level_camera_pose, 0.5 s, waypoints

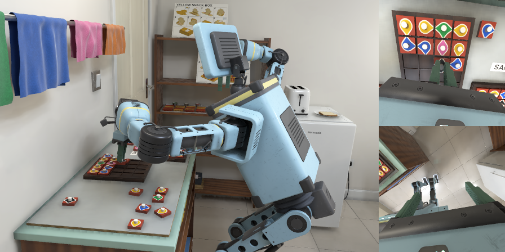R 194 259 1730, 0 100 0, 43 0 90, 110. L -258 473 1205, -17 98 4, 22 0 97, 10. Base. Camera 1392, 1 27 96, 100 -3 0
R549565682500600500543500590110 L435618551483598504522500597010 B500500500

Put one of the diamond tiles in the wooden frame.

L435622551483598504522500597000
